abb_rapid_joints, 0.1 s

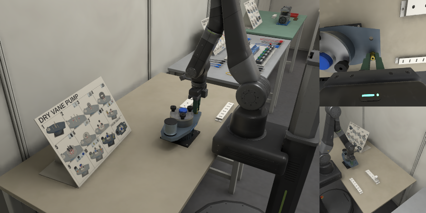R joints -1 31 128 1 21 1, 323 -59 102, 0 1 -100, -1 -100 -1, 15. Torso joints 525. Base. Camera -133 1116 799, 43 -76 -48, -87 -50 1
MoveAbsJ [-1.1,30.9,128.0,0.9,20.8,0.6], vmax, fine, tool0;
g_MoveTo 14.5;
Set_torso [524.9];
Set_base [0.0,0.0,0.0];

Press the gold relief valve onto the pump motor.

MoveAbsJ [-1.1,31.0,128.0,0.9,20.7,0.5], vmax, fine, tool0;
g_MoveTo 28.5;
